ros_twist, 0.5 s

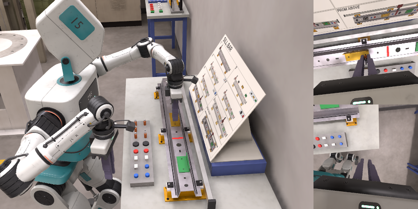R 337 -349 213, 0 0 -100, 0 -100 0, 16. L 496 116 130, 0 0 -100, 23 -97 0, 12. Base. Camera 648 -1070 982, -16 82 -55, 98 18 -3

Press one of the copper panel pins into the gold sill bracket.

right_twist: {linear: {x: 0.000, y: 0.000, z: 0.000}, angular: {x: 0.00, y: 0.00, z: 0.00}}
right_gripper: {position: 0.016}
left_twist: {linear: {x: 0.000, y: 0.001, z: -0.052}, angular: {x: 0.00, y: 0.00, z: 0.00}}
left_gripper: {position: 0.000}
cmd_vel: {linear: {x: 0.000, y: 0.000}, angular: {z: 0.000}}
